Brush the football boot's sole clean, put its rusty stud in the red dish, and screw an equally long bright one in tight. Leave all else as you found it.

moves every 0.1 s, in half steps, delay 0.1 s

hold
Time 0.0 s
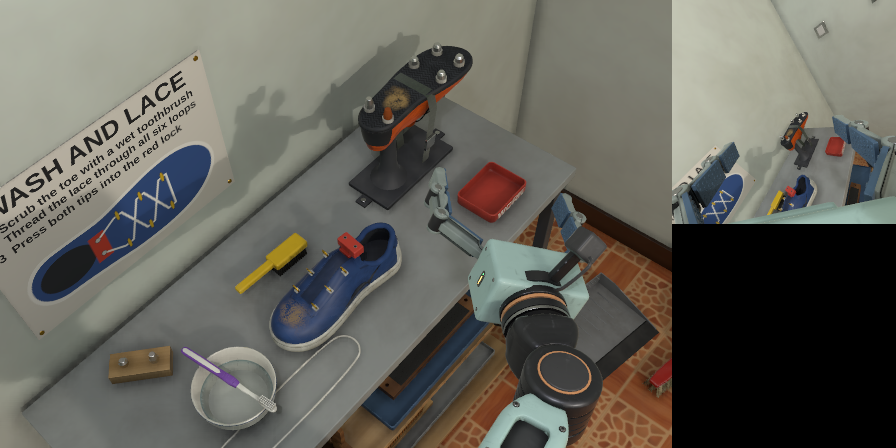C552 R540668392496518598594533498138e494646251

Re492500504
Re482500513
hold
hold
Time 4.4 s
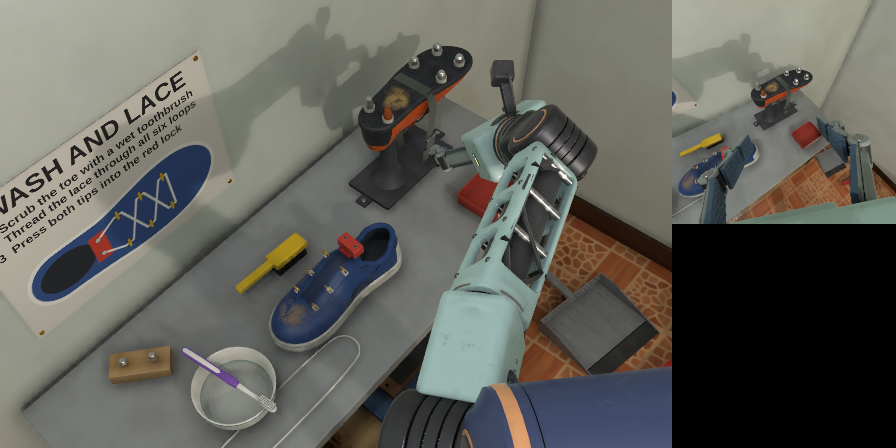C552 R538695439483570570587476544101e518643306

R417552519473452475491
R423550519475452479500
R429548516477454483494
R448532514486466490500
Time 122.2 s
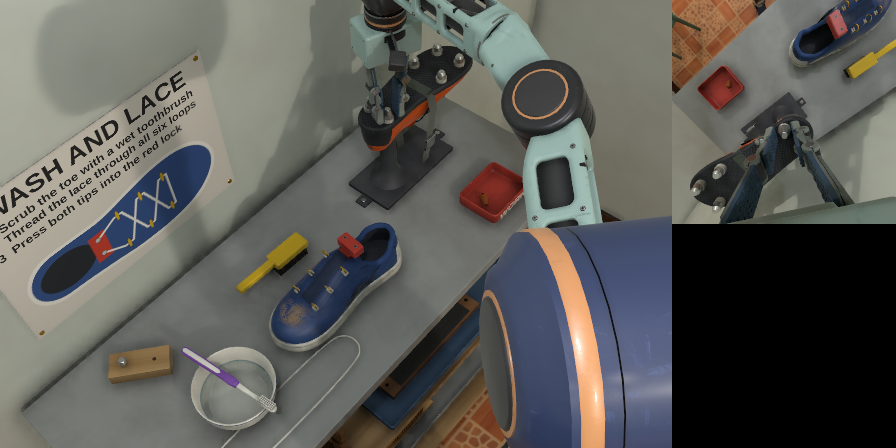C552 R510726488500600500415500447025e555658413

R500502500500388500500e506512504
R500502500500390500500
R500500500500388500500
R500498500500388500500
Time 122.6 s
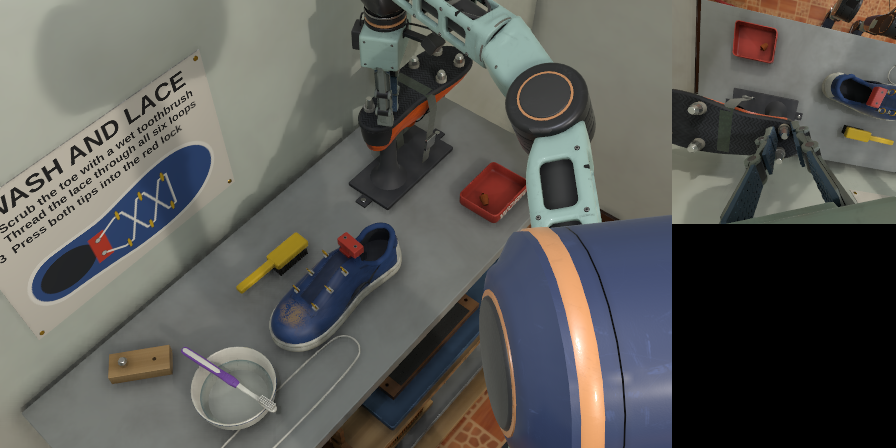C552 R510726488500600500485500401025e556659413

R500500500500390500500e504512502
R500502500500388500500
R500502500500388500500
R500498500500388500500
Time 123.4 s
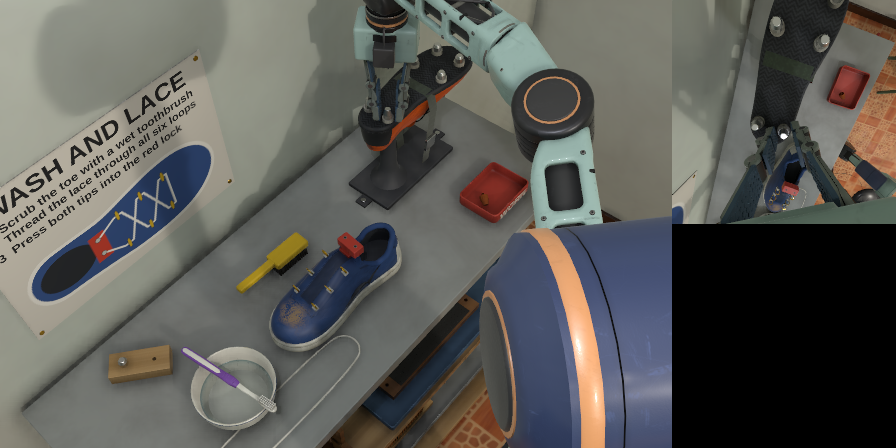C552 R510726488500600500600500491021e557662414

R500500500
hold
hold
hold
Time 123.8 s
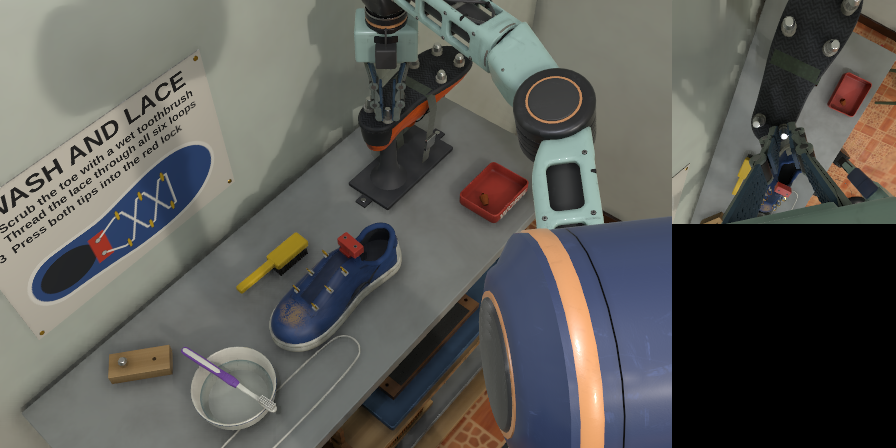C552 R509726488500600501600500495014e558662414

hold
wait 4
R502502500498548500500
R502502500498596500500e496500500
R502502500500612498500
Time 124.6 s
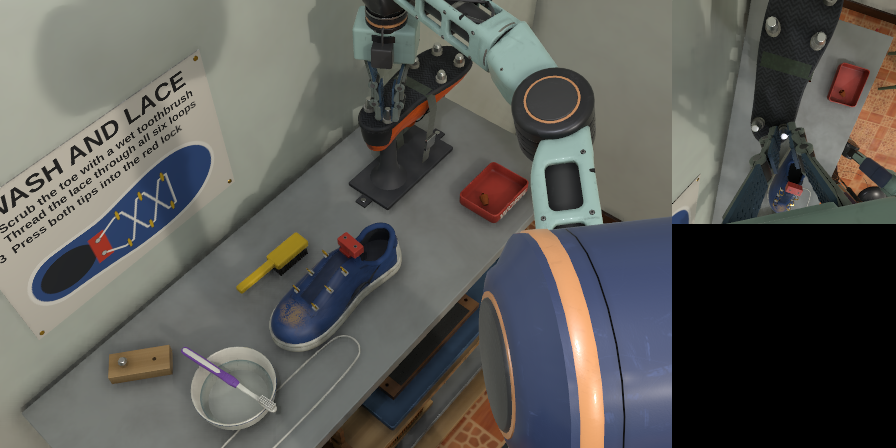C552 R510726488499600500595501470014e557662414

R502502500500610498500
R502502500500610498500e496496500
R502500500498614500500
R502500500498614500500
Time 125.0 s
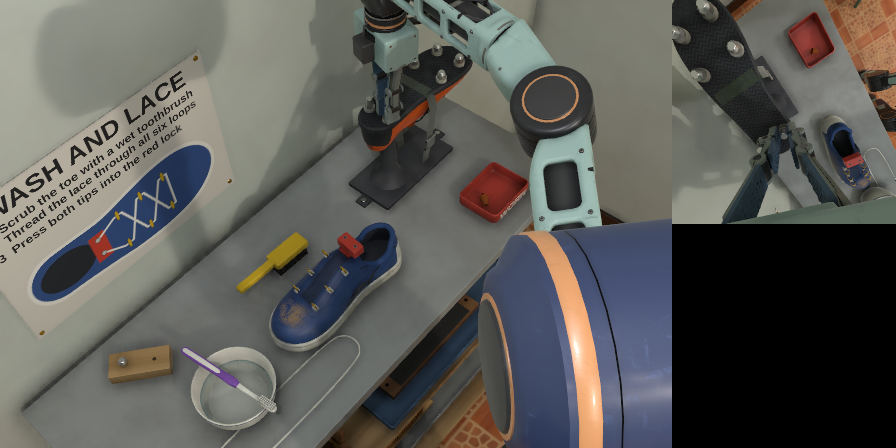C552 R510726488500600501542501409014e557661413

R500500500498614498500e490496498
R500500500500610498500
R502500500500606500500
R502500500500576500500
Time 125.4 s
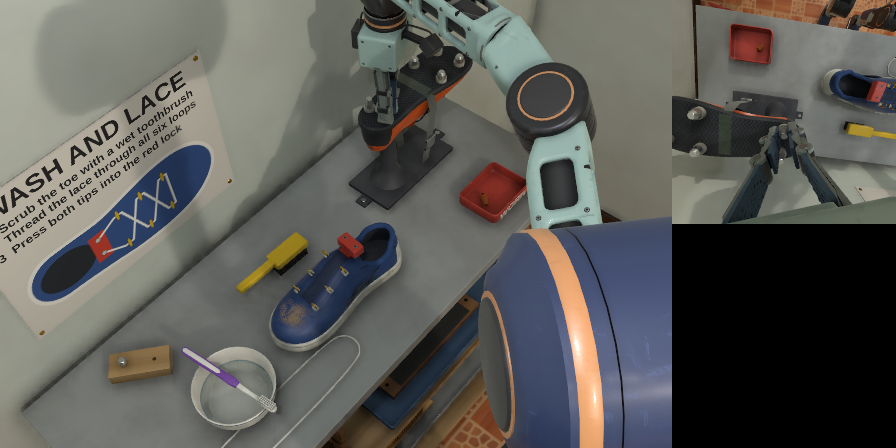C552 R510726488500600500459501409014e556659413

R502500500500540500500
R502500500498524500500
R502500500498522500500
R500500500500522498500e498506502
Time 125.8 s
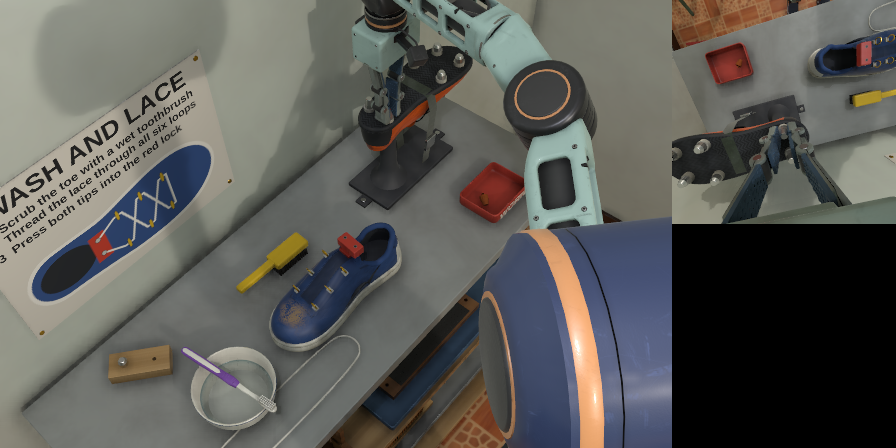C552 R510726488500600500432500427014e555658413

R500500500500522500500
R502500500500522500500
R502500500500522500500
R502500500500522500500
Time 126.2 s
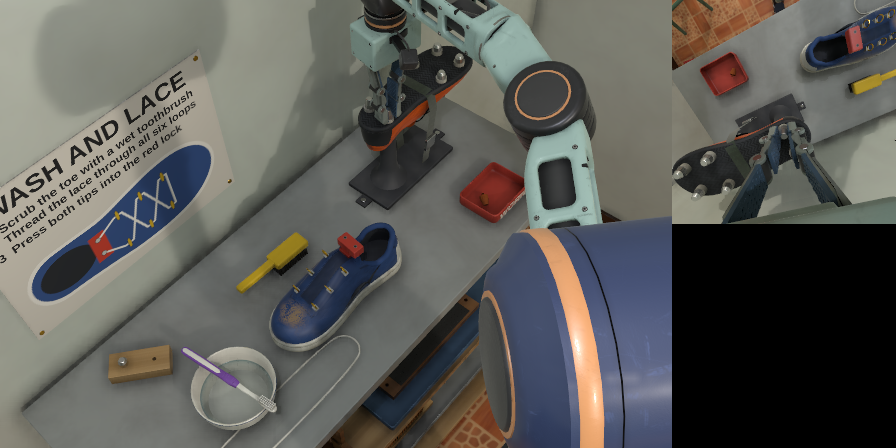C552 R510726488500600500420500440014e555658413

R502500500500522500500
R502500500500522500500
R500500500500524500500
R500500500500522500500
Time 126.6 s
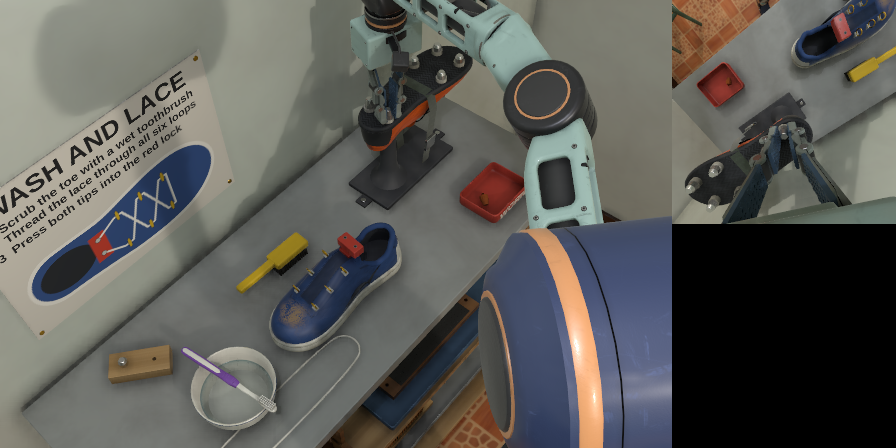C552 R510726488500600500411500454014e555658413

R500500502500522500500
R500500500500500500500
hold
hold
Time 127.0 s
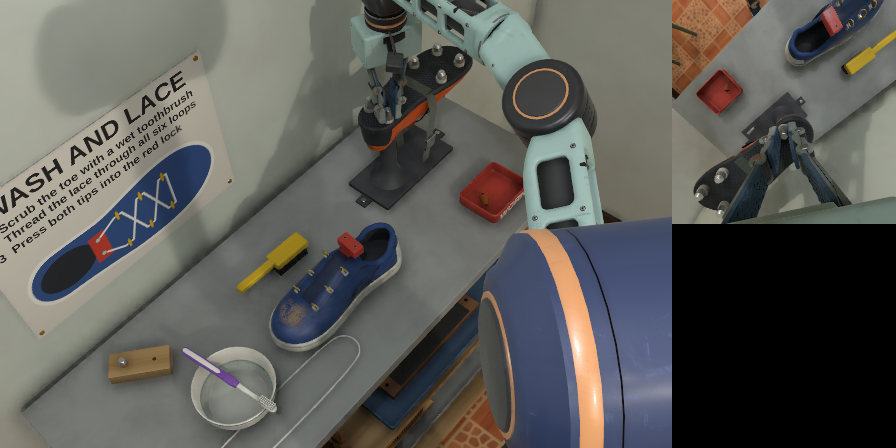C552 R510726488500600500408500460014e555657413

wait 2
R500500500500502500500
R500500500500518500500
R500500500500536500500
R500500500500546500500
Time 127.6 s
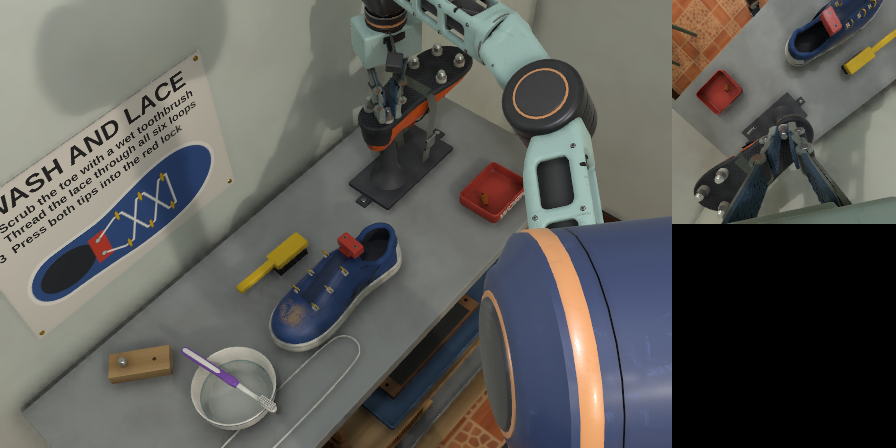C552 R510726488500600500406500465014e555657412

R500500500500544500500
R500500500500526500500
hold
hold
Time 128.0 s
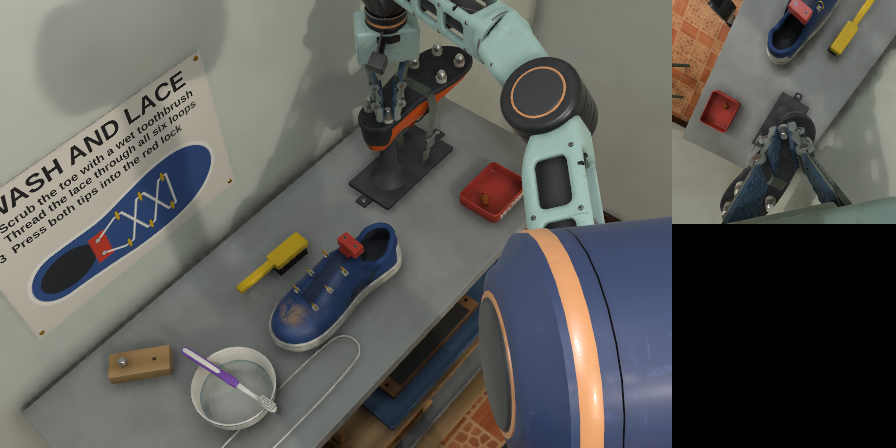C552 R510726487500600500400500492014e555656412

R500500502500502500515
hold
hold
hold
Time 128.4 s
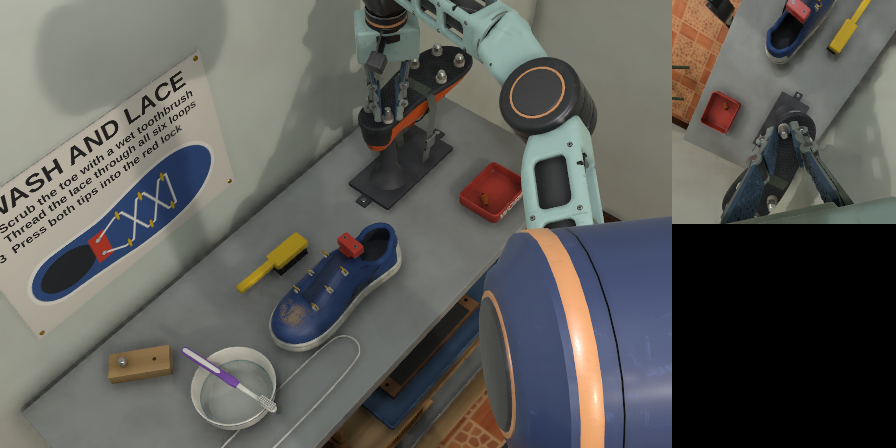C552 R510726488500600500400500493028e554656412

R500496500
R500478500
R500456496502500500504e502484496
R504438486510500502500
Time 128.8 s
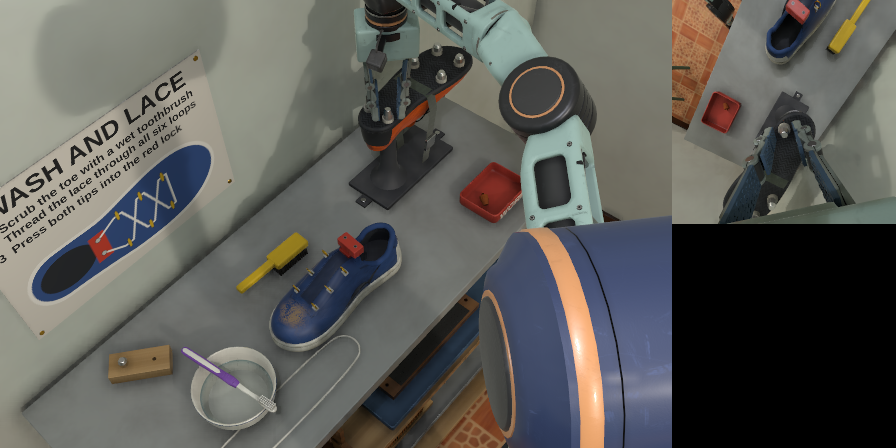C552 R510725488500600500400500494029e554655412

R509430474518500505509
R515436459526500507500
R514452451530500509508e600416435
R512462450530500509500e588426429
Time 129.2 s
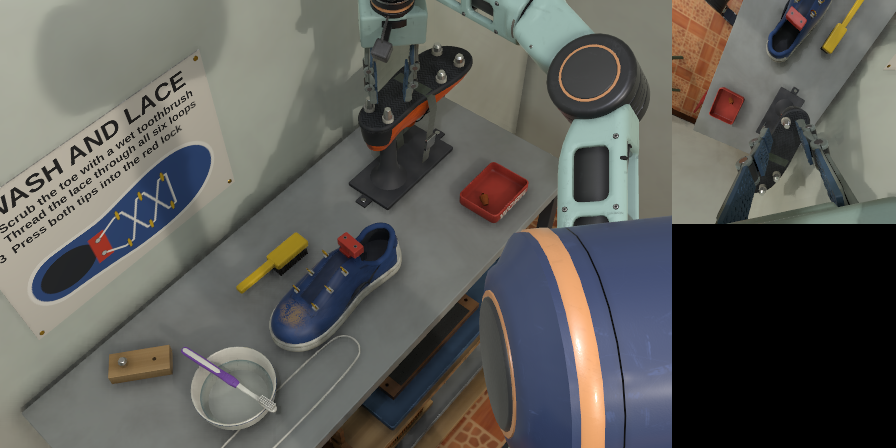C552 R511711483497599513400498493041e568641404

R513466456528500509503
R509474466520500507500
R505484476512500504500
hold
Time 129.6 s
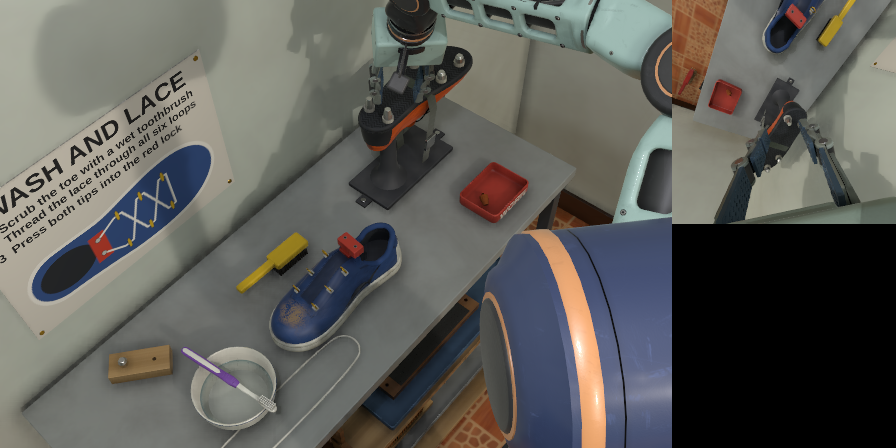C552 R514703473491593534400493493050e583626389

R500500498
hold
hold
hold
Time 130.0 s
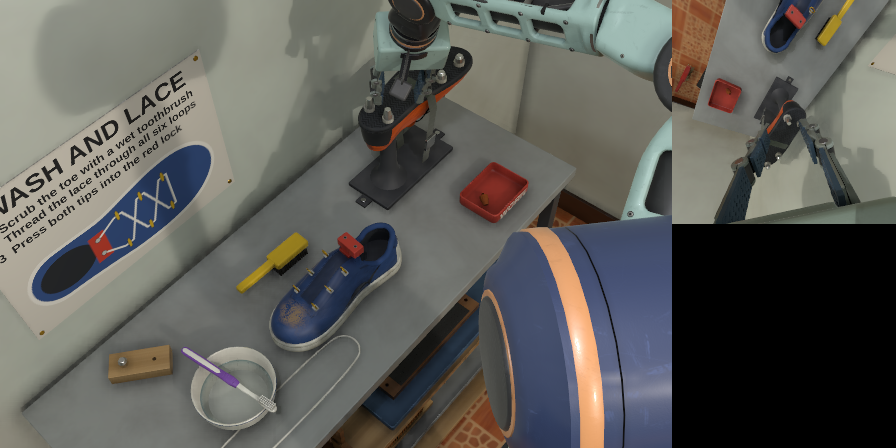C552 R514703472491593536401493492050e584624387

R500500500
hold
hold
hold
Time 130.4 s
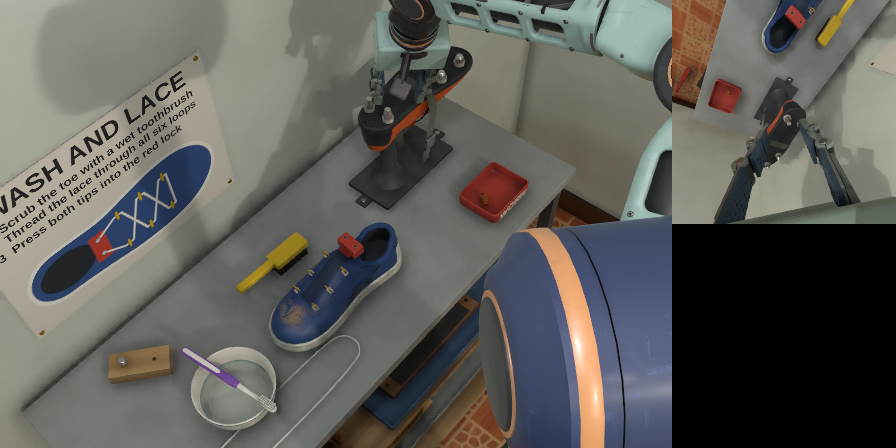C552 R514703472491593536401493492050e584624387

hold
hold
hold
